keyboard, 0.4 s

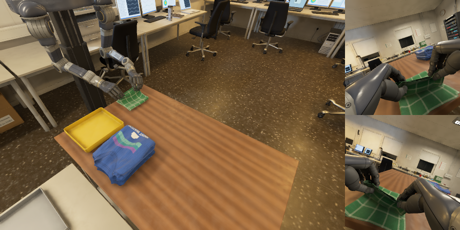R -326 660 903, 64 77 -8, 59 -55 -59, 0, tips 15 39 126, 22 50 126, 4 50 126, -12 45 121, -28 49 109. L -253 660 973, 9 76 -64, -59 56 58, 0, tips 16 -42 122, 22 -56 125, 4 -56 124, -13 -52 122, -28 -54 109. Base. Camera 1514, 1 68 73, 100 -1 0

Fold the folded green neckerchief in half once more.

R> a5 f8 w5 i1 j1 L> a6 f8 w5 i1 q1 j2
